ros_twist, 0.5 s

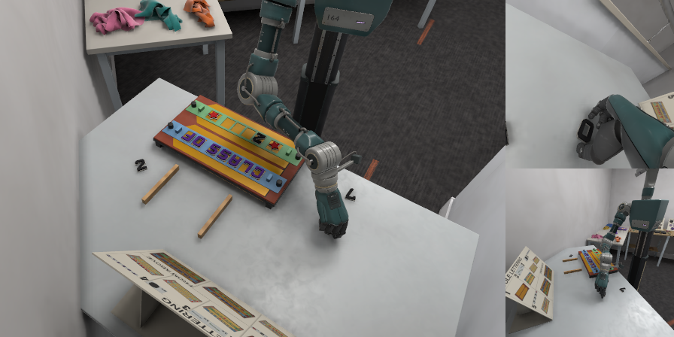R 542 89 -21, 0 0 -100, 83 56 0, 32, tips 15 14 124, 15 79 125, 6 43 74, -10 40 66, -21 39 60. Base. Camera 1084 -85 886, -60 -7 -79, -20 98 6

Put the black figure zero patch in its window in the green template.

twist: {linear: {x: 0.000, y: 0.000, z: 0.000}, angular: {x: 0.00, y: 0.00, z: 0.00}}
gripper: {position: 0.008}
thumb: {thumb_x: 0.002, thumb_y: 0.030, thumb_z: -0.002}
index: {index_x: 0.002, index_y: -0.027, index_z: -0.002}
middle: {middle_x: 0.000, middle_y: 0.000, middle_z: -0.006}
ring: {ring_x: 0.000, ring_y: 0.000, ring_z: -0.005}
little: {little_x: 0.001, little_y: 0.000, little_z: -0.005}
cmd_vel: {linear: {x: 0.000, y: 0.000}, angular: {z: 0.000}}
